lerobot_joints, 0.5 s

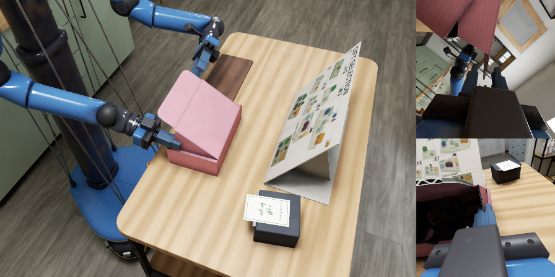R joints -22 -25 92 -117 -22 124, 443 -150 98, 98 3 -21, 3 -100 -1, 2. L joints 19 -4 83 83 -100 20, 409 98 170, 13 -99 -8, 54 1 84, 30. Torso joints 845. Base. Camera 776 -691 880, -25 58 -77, 93 37 -2
{"right_j1.pos": -21.7, "right_j2.pos": -25.1, "right_j3.pos": 91.9, "right_j4.pos": -116.8, "right_j5.pos": -21.7, "right_j6.pos": 123.6, "right_grip.pos": 3, "left_j1.pos": 18.9, "left_j2.pos": -4.1, "left_j3.pos": 83.0, "left_j4.pos": 83.5, "left_j5.pos": -100.1, "left_j6.pos": 20.4, "left_grip.pos": 32, "t1.pos": 845.0, "forward.pos": 0.0, "left.pos": 0.0, "turn_left.pos": 0.0}

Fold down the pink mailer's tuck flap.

{"right_j1.pos": -21.7, "right_j2.pos": -25.1, "right_j3.pos": 91.8, "right_j4.pos": -117.5, "right_j5.pos": -21.7, "right_j6.pos": 124.4, "right_grip.pos": 5, "left_j1.pos": 13.5, "left_j2.pos": -5.0, "left_j3.pos": 84.4, "left_j4.pos": 84.5, "left_j5.pos": -94.4, "left_j6.pos": 21.0, "left_grip.pos": 28, "t1.pos": 845.0, "forward.pos": -0.1, "left.pos": -0.1, "turn_left.pos": 0.0}
